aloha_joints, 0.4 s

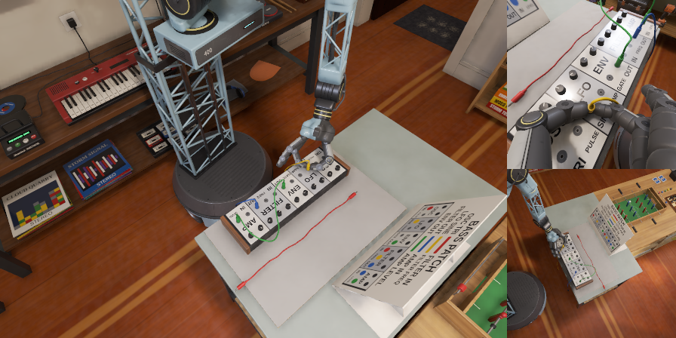R joints -16 57 -2 120 -92 41 -94, 613 -52 871, 23 -64 -73, -94 -35 1, 5, tips 0 -16 157, 30 95 176, 0 12 159, -30 94 177. Torso joints 659. Base. Camera 941 -617 1787, -42 39 -82, 74 67 -6
[-0.276, 1.000, -0.028, 2.102, -1.614, 0.720, -1.645, 0.03, 0.000, -0.016, 0.157, 0.030, 0.095, 0.176, 0.000, 0.012, 0.159, -0.030, 0.094, 0.177, 0.659, 0.000, 0.000, 0.000]

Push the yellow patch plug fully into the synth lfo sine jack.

[-0.275, 1.002, -0.029, 2.102, -1.618, 0.719, -1.642, 0.00, 0.000, 0.001, 0.146, 0.030, 0.095, 0.176, 0.000, -0.015, 0.141, -0.030, 0.094, 0.177, 0.659, 0.000, 0.000, 0.000]
